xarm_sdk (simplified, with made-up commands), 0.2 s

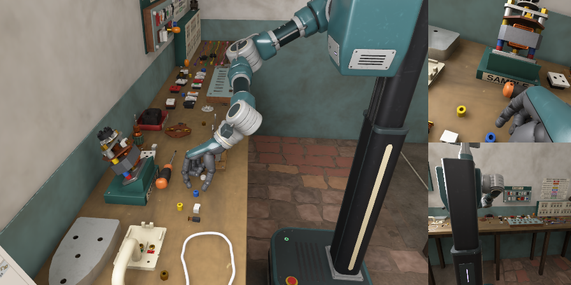R 467 277 831, 7 37 -93, 98 -19 -1, 14, tips 15 26 124, 15 67 125, 6 43 74, -10 41 66, -21 39 59. Base. Camera 352 962 1375, 8 -86 -51, -100 -10 0
arm.set_servo_cartesian([467.1, 276.8, 831.0, -179.6, -21.9, 78.7])
arm.set_gripper_position(128)
arm.move_thumb(15.1, 26.0, 124.1)
arm.move_index(15.3, 67.5, 124.9)
arm.move_middle(6.4, 43.4, 74.3)
arm.move_ring(-9.8, 40.5, 65.7)
arm.move_little(-21.4, 39.2, 59.3)
base.move(0.0, 0.0, 0.0)

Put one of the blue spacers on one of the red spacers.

arm.set_servo_cartesian([468.2, 281.5, 819.2, -179.8, -22.1, 78.7])
arm.set_gripper_position(102)
arm.move_thumb(15.1, 29.6, 123.6)
arm.move_index(15.2, 64.9, 124.4)
arm.move_middle(6.2, 43.3, 73.7)
arm.move_ring(-9.8, 40.5, 65.5)
arm.move_little(-21.0, 39.4, 58.8)
